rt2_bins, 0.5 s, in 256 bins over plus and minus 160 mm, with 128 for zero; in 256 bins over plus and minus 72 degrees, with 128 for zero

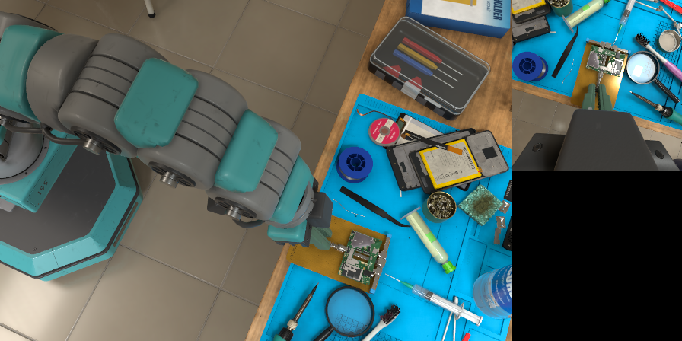R 727 -3 33, 41 9 -91, 21 -98 1, 5. Camera 695 -180 683, -13 33 -93, 92 39 1

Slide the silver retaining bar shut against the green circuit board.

0 128 129 128 128 128 76 240
